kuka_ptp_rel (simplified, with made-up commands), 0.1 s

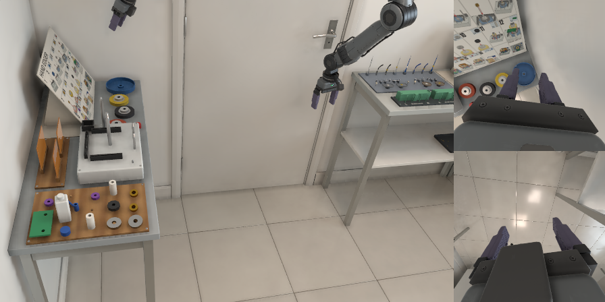R joints -22 11 -9 68 -8 -44 12, 170 -270 820, 0 0 -100, 11 -99 0, 94. L joints 64 49 -101 56 -41 -20 -33, 570 555 1091, 28 34 -90, 76 -64 0, 42. Torso joints 787. Base. Camera -1148 839 1777, 71 -35 -61, -38 -92 8

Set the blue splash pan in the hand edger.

L: PTP_REL {A1 -0.36, A2 0.05, A3 -0.08, A4 -0.13, A5 0.46, A6 0.08, A7 -0.10}
